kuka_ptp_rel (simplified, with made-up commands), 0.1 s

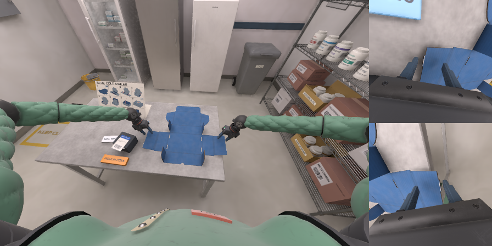R joints 71 58 -108 105 84 -44 50, 661 -289 35, 3 35 -94, -9 -93 -35, 60. L joints 79 52 -117 97 98 -43 31, 715 284 36, -3 -34 -94, -9 -93 35, 60. Torso joints 856. Base. Head 0 49. Camera 144 -1 812, 65 0 -76, 0 -100 0

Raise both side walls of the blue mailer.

R: PTP_REL {A1 0.01, A2 0.04, A3 -0.01, A4 0.07, A5 -0.06, A6 0.01, A7 0.05}
L: PTP_REL {A1 0.03, A2 0.04, A3 -0.02, A4 0.08, A5 -0.05, A6 0.02, A7 0.06}
